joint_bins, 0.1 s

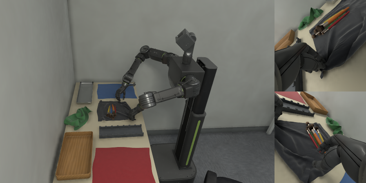R joints 88 59 -124 107 60 -16 36, 485 -193 61, -4 17 -98, 82 56 6, 28, tips 13 18 105, 17 59 106, 4 59 105, -10 60 102, -23 62 92. L joints 82 14 -128 113 27 -75 129, 412 9 14, 0 -6 -100, -100 -5 0, 0, tips 12 -36 105, 18 -45 106, 2 -43 106, -11 -38 102, -23 -40 92. Torso joints 737. Base. Camera 636 1297 1069, -16 -84 -52, -99 14 7

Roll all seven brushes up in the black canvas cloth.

135 119 115 123 170 135 86 91 128 128 128 128 128 128 128 128 128 128 128 128 128 128 128 128 128 128 128 128 128 128 0 128 128 128 128 128 128 128 128 128 128 128 128 128 128 128 128 128 128 128
